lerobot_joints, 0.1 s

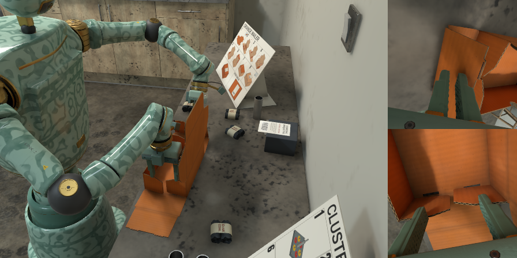R joints 69 27 -67 101 109 -127 25, 480 -108 82, 1 1 -100, 100 -8 1, 68. L joints 93 46 -100 87 131 -72 45, 529 189 83, -6 -46 -89, -10 -88 46, 10. Torso joints 273. Base. Camera 695 -790 758, -14 80 -58, 99 16 -2
{"right_j1.pos": 69.0, "right_j2.pos": 27.0, "right_j3.pos": -66.5, "right_j4.pos": 101.4, "right_j5.pos": 108.6, "right_j6.pos": -126.8, "right_j7.pos": 25.3, "right_grip.pos": 61, "left_j1.pos": 92.7, "left_j2.pos": 46.2, "left_j3.pos": -99.6, "left_j4.pos": 87.1, "left_j5.pos": 131.4, "left_j6.pos": -72.0, "left_j7.pos": 45.1, "left_grip.pos": 9, "t1.pos": 272.6, "forward.pos": 0.0, "left.pos": 0.0, "turn_left.pos": 0.0}

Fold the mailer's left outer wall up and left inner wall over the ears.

{"right_j1.pos": 67.8, "right_j2.pos": 26.9, "right_j3.pos": -66.4, "right_j4.pos": 100.9, "right_j5.pos": 107.3, "right_j6.pos": -126.2, "right_j7.pos": 24.2, "right_grip.pos": 62, "left_j1.pos": 95.1, "left_j2.pos": 43.9, "left_j3.pos": -100.0, "left_j4.pos": 89.4, "left_j5.pos": 130.2, "left_j6.pos": -72.1, "left_j7.pos": 50.7, "left_grip.pos": 41, "t1.pos": 272.2, "forward.pos": 0.0, "left.pos": 0.0, "turn_left.pos": 0.0}
